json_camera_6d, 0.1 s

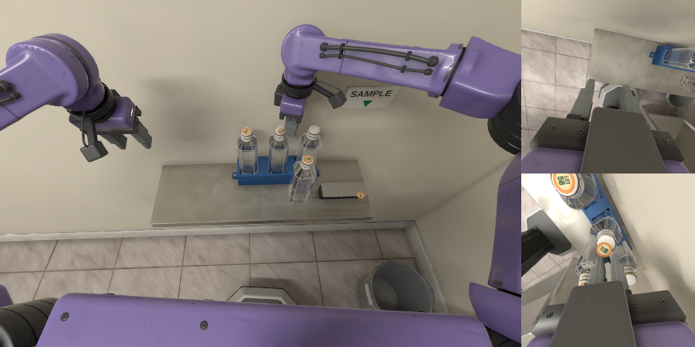R 79 -116 606, 1 50 86, 31 -82 47, 13. L -274 -70 515, -1 33 94, 100 -3 2, 44. Base. Head 3 59. Camera 705, 0 -52 -85
{"right": {"position": [0.079, -0.116, 0.606], "rotation": [-0.952, -0.260, 0.164, 0.307, -0.825, 0.475], "gripper": 0.013}, "left": {"position": [-0.274, -0.070, 0.515], "rotation": [-0.034, -0.944, 0.328, 0.999, -0.030, 0.017], "gripper": 0.044}, "base": [0.000, 0.000, 0.000], "head": [0.051, 1.021]}

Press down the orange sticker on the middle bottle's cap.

{"right": {"position": [0.073, -0.118, 0.607], "rotation": [-0.952, -0.260, 0.164, 0.307, -0.825, 0.475], "gripper": 0.013}, "left": {"position": [-0.275, -0.070, 0.516], "rotation": [-0.034, -0.944, 0.328, 0.999, -0.030, 0.016], "gripper": 0.044}, "base": [0.000, 0.000, 0.000], "head": [0.049, 1.021]}
